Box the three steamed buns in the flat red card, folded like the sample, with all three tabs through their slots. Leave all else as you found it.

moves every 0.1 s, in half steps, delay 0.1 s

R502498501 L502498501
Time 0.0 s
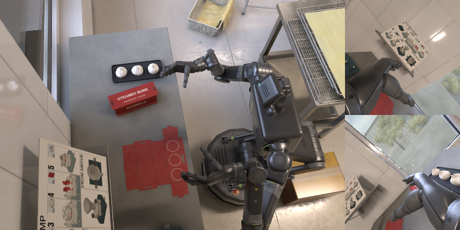C564 R506811441455497411411489545096t515488623i521606624m504606625r487607622l472604602e578885498 L525770332418501557557503582096t515512623i521394624m504394625r487393622l472396602e588827274

R502494501e502494505 L504492502
R504482502e506478514 L505482503e489496508
R505466503499500502500e512460517 L508466502499500502500e486488515
R506456501e516448517 L508456502e489480517
R506448501e513440515 L505448503e488470519
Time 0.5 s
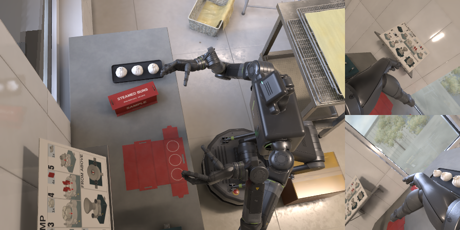C564 R506806441456496410411489545096t515488623i521606624m504606625r487607622l472604602e579881500 L525765333418501557557503582096t515512623i521394624m504394625r487393622l472396602e586826275

R504440502e504436515 L504440502e485462521
R499448502500500500500e506440510 L502446501500500500500e491464518
R499454502e512446508 L500454500e499468515
R500458500e513450504 L499458502e500470513
R502456501e512450504 L500456500e500468513
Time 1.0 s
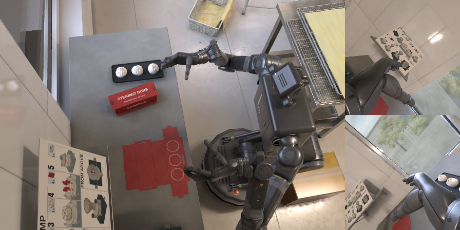C564 R506793442456496410411488545096t515488623i521606624m504606625r487607622l472604602e581865504 L526752333418501557557504582096t515512623i521394624m504394625r487393622l472396602e583817280

R502456501e511450505 L500456500e498468513
R500458500e509450504 L499456502e497468514
R500458500e509450504 L499458502e497468514
R499460502e509452504 L499460502e498470513
R499458502e506452505 L500458500e495468515
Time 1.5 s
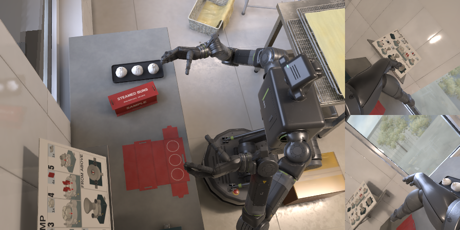C564 R507782441456496411411488545096t515488623i521606624m504606625r487607622l472604602e584852505 L526741333418501557557504582096t515512623i521394624m504394625r487393622l472396602e583808283

R500462500e507454504 L498460499e495472515
R500462500e507454504 L498462499e494472517
R498462499501500498500e506454505 L497462501e490474520
R497464501e511454505 L499464502e489476521
R499474502e517460506 L499474502501500498500e491486522
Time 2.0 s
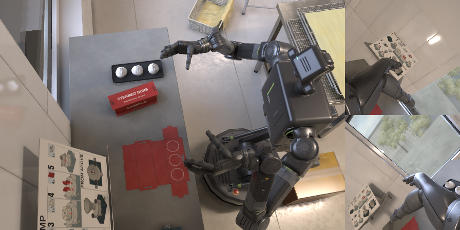C564 R506772441456497410411489545096t515488623i521606624m504606625r487607622l472604602e586840506 L525731333418501557557504582096t515512623i521394624m504394625r487393622l472396602e581801287

Re513478506 Le489498521
L500496500
R500500500
L500496500
hold
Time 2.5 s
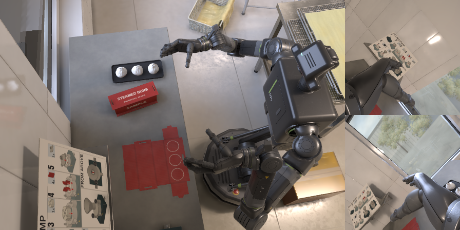C564 R506770442455497411411489545096t515488623i521606624m504606625r487607622l472604602e588835507 L525729333418501557557503582096t515512623i521394624m504394625r487393622l472396602e579800291

hold
B501502500
B506511501
B514525502
B521538503
B525545504
